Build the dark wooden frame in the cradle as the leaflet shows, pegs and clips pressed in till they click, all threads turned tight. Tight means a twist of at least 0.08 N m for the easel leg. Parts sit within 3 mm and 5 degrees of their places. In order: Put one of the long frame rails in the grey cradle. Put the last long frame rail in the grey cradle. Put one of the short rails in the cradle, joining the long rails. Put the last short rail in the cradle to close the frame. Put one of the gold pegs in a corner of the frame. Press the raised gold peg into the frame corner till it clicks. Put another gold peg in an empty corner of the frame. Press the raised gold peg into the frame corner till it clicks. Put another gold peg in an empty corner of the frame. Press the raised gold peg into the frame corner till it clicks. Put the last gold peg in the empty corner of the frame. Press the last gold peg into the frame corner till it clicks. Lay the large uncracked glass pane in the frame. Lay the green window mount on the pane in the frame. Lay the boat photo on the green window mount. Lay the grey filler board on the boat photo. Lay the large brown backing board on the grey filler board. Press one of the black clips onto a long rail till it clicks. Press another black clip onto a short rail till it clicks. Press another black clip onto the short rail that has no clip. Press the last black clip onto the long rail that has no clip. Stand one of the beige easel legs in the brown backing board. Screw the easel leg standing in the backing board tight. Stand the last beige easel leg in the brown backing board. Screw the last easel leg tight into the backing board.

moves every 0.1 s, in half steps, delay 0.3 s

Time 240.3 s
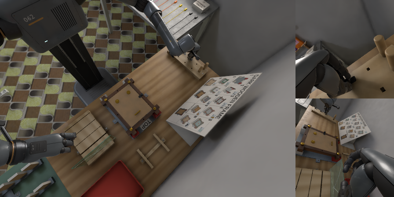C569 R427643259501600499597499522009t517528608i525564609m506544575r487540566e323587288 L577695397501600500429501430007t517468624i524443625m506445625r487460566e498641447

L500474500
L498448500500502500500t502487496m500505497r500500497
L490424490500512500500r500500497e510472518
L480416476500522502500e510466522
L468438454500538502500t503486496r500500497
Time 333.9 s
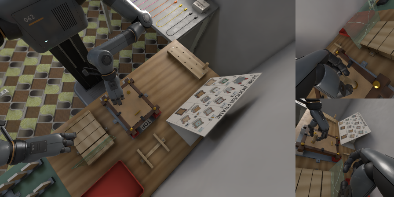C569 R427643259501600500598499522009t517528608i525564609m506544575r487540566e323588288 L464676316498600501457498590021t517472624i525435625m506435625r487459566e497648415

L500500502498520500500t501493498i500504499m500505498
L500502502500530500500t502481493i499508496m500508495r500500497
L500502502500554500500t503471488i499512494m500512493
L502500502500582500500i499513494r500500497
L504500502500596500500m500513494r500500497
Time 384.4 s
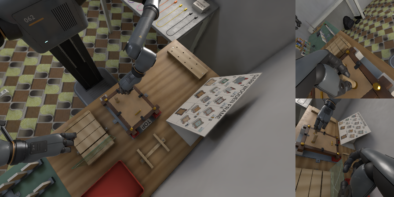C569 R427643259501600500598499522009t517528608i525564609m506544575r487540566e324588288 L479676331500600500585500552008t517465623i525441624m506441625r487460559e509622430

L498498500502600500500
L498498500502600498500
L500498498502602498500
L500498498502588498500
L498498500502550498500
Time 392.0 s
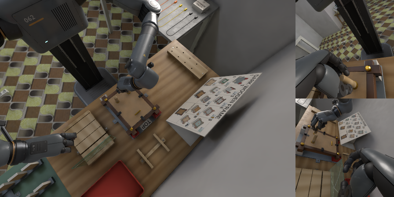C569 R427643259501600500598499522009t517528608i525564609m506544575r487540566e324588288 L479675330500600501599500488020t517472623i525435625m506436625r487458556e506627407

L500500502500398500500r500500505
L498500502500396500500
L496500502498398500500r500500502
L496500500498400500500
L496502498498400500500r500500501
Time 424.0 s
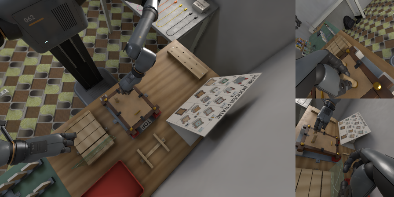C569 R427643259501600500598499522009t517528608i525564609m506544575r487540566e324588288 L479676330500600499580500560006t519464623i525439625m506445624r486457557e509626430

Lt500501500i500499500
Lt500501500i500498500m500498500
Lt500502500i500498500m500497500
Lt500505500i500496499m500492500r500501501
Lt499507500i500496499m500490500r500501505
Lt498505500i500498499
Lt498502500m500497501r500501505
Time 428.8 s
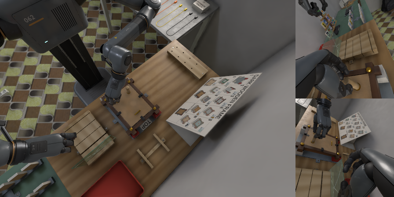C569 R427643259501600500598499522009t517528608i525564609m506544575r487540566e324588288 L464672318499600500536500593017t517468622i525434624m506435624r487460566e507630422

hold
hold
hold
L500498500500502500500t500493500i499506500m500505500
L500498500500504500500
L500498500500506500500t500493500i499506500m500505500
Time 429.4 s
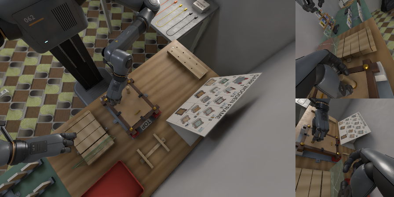C569 R427643259501600500598499522009t517528608i525564609m506544575r487540566e324588288 L464676318498600500536501593023t516473624i525434625m506434625r487460566e506633423

L500498500500506498500t500494500i500505500m500501500
L500500500500506500500t501493498i500505499m500503499
L500500500500508500500t502479492i499511496m500510496r500500498
L500500500500510500500t504468484i499517492m500516492r500500497
L500498500500514500500t503474489i499514494m500513494
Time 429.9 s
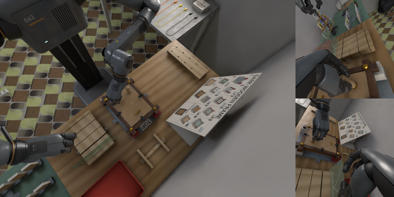C569 R427643259501600500598499522009t517528608i525564609m506544575r487540566e324588288 L463676318499600500540501591012t516467624i525439626m506438625r487460566e507632423

L500498500500522500500r500500497
L500498500500526500500t503475489r500500497e506482490
L500498500500528500500i499514495
L500498500500530500500t503471486i499516493m500514493r500500497
L498498500500530500500t502468484i498519492m500516492
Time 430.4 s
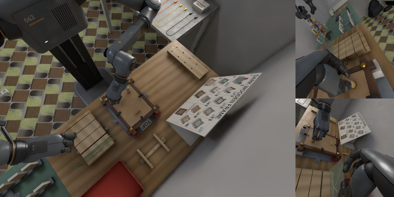C569 R427643259501600500598499522009t517528608i525564609m506544575r487540566e324588288 L464676318499600500553501585008t517464623i525440625m506439624r487460563e507630421

L498498500500528500500t502467482i498520491m500516491r500499497
L498498502500522500500
L498498502500514500500t500467483r500499498
L498498500500496500500t499468483r500499498
hold
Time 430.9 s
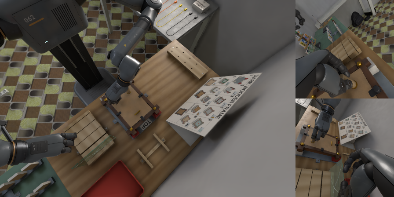C569 R427643259501600500597499522009t517528608i525564609m506544575r487540566e324588288 L464676317498600499573502568006t521463623i525440625m506440624r487459559e508627418

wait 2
Lt498468483r500499500
Lt498478491i499514495m500510495
Lt499495498i500503499m500503499r500500501
Lt500501500i500499500m500499500r500501500
Lt500501500i500499500m500498500
L500500502t500501500i500498500m500498500
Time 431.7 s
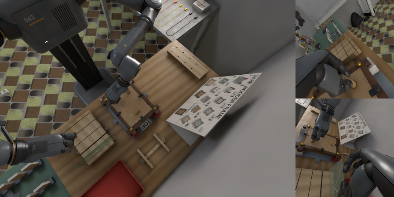C569 R427643259501600500598499522009t517528608i525564609m506544575r487540566e324588288 L464676317498600499573502568007t521463623i525439625m506440624r486457556e508627417

Lt500501500i500498500m500498500
Lt499508500i501494500m500493500r500501502
Lt497509500m500492500r500501505
Lt497507500i500497500m500494500r500501505
Lt497503500m500499500r500501506
Lt498500500m500502500r500501506
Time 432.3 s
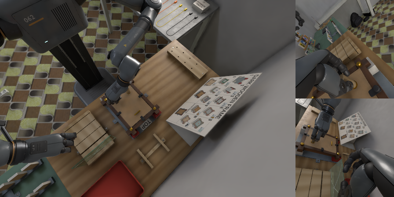C569 R427643259501600500598499522009t517528608i525564609m506544575r487540566e324588288 L464676318498600499573502568015t521467623i525435625m506436624r487458557e508627417

hold
hold
L500490500
L500478500
L500466500
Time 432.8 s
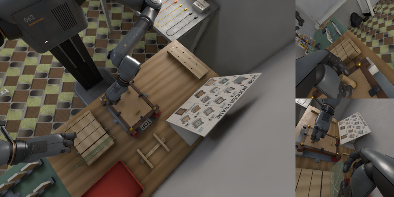C569 R427643259501600500598499522009t517528608i525564609m506544575r487540566e324588288 L464676318498600499573502568025t517474623i525432625m506432624r487460566e508627417

L500460500
L500458500
L498466500
L500480500
hold
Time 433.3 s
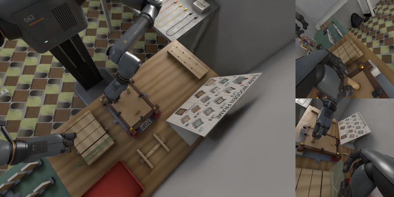C569 R427643259501600500598499522009t517528608i525564609m506544575r487540566e324588288 L464669317499600499573502568025t517474623i525432625m506432624r487460566e509625417

L500498500
hold
L500496500
L498478500
L502458504500498500500
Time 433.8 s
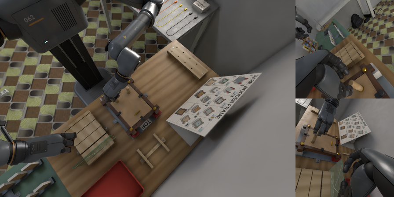C569 R427643259501600500598499522009t517528608i525564609m506544575r487540566e324588288 L464665317499600499573502568025t517474623i525432625m506432624r487460566e509623417

L520446518500494500500
L540444536500488500500
L558458552500482502500
L570474564500480502500
L576482568502478500500e496458594
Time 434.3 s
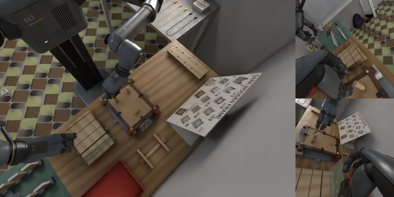C569 R427643259501600500598499522009t517528608i525564609m506544575r487540566e324588288 L467655320499600499571502571025t517474623i525432625m506432624r487460566e510619419

L576486568502478500500
L576488566500476500500
L574488566500476500500
L574488568502478500500
L576488568502478500500
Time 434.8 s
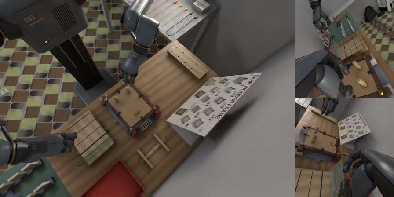C569 R427643259501600500597499522009t517528608i525564609m506544575r487540566e324589288 L486649338499600499555502583025t517474623i525432625m506432624r487460566e510609442

L576488568502478500500
L574488568500478500500
L576488568500476500500
L574488566502478500500
L566488560502480500500
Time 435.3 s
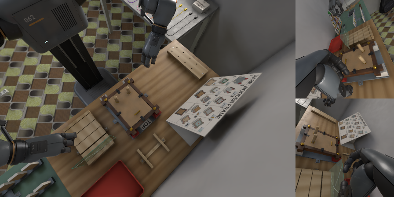C569 R427643259501600500598499522009t517528608i525564609m506544575r487540566e324588288 L506646356499600499536501593025t517474623i525432625m506432624r487460566e500593463

L558490552502482500500
L544494540500486500500
L528496528500492500500
L514498514
hold
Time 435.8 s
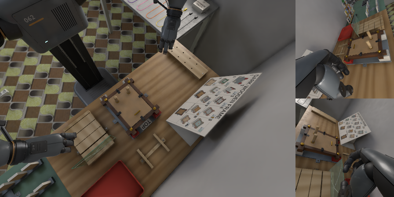C569 R427643259501600500598499522009t517528608i525564609m506544575r487540566e324588288 L523643372499600500518501598025t517474623i525432625m506432624r487460566e488574469

hold
hold
hold
hold
hold
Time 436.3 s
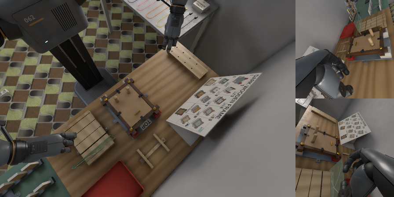C569 R427643259501600500598499522009t517528608i525564609m506544575r487540566e324588288 L526643374499600500515501599025t517474623i525432625m506432624r487460566e486572469

hold
hold
hold
hold
hold
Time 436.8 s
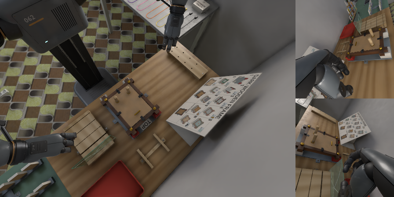C569 R427643259501600500598499522009t517528608i525564609m506544575r487540566e324588288 L526643374499600500516501599025t517474623i525432625m506432624r487460566e486572469

done
